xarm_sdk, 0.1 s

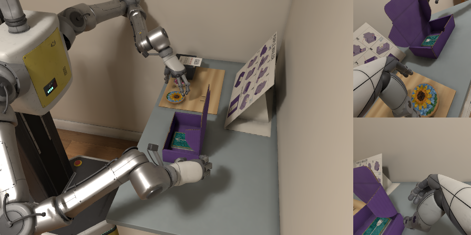R 682 -168 929, -8 79 -61, 99 14 5, 39, tips 14 23 134, 25 79 135, 6 78 135, -11 79 131. L 519 271 878, 2 -1 -100, -86 50 -2, 104, tips 9 10 133, 25 -109 136, 7 -113 135, -11 -44 72. Base. Camera 773 -782 1689, -17 72 -68, 97 22 -1
right.set_servo_cartesian([682.0, -167.5, 929.1, 175.1, -52.2, 102.0])
right.set_gripper_position(324)
right.move_thumb(14.0, 22.8, 133.8)
right.move_index(24.6, 78.7, 135.2)
right.move_middle(6.2, 78.4, 135.4)
right.move_ring(-11.0, 79.1, 131.1)
left.set_servo_cartesian([518.9, 271.1, 878.3, -179.0, 0.1, -120.2])
left.set_gripper_position(850)
left.move_thumb(8.8, 10.0, 132.8)
left.move_index(24.9, -109.1, 135.9)
left.move_middle(7.0, -112.7, 135.3)
left.move_ring(-11.2, -43.6, 71.7)
base.move(0.0, 0.0, 0.0)

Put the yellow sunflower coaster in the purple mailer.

right.set_servo_cartesian([682.1, -167.3, 929.1, 175.1, -52.2, 102.0])
right.move_thumb(13.9, 23.0, 133.8)
right.move_index(24.4, 78.4, 135.8)
right.move_middle(6.1, 78.5, 135.3)
left.set_servo_cartesian([518.0, 270.9, 840.4, -178.9, 0.1, -120.2])
left.move_thumb(8.3, 9.6, 133.1)
left.move_index(25.1, -112.8, 134.5)
left.move_middle(7.0, -112.6, 135.2)
left.move_ring(-11.2, -43.6, 71.8)
base.move(0.1, 0.1, 0.0)
